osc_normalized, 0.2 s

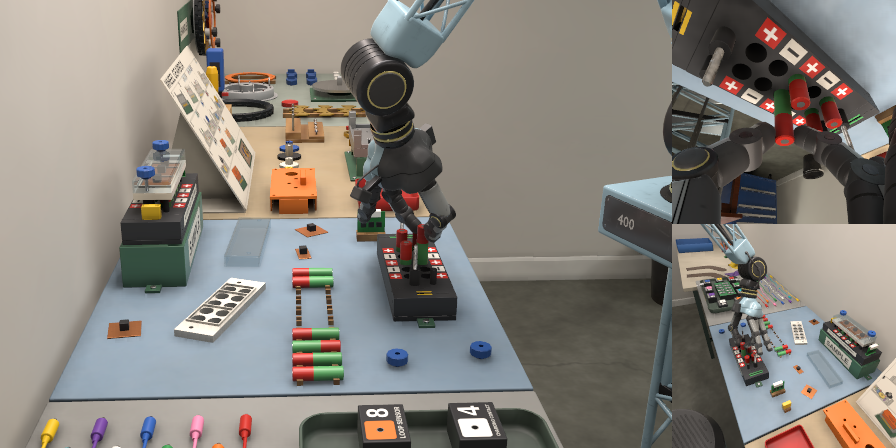R 443 -205 102, -40 -20 -89, 30 -95 8, 14, tips 0 -19 176, 30 105 172, 0 18 178, -30 98 176. Camera 1043 862 558, -37 -86 -35, -92 39 0

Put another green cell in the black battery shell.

[-0.002, 0.001, -0.017, -0.006, 0.004, 0.001, 1.00, 0.000, 0.000, 0.000, 0.000, 0.000, 0.000, 0.000, 0.000, 0.000, 0.000, 0.000, 0.000]
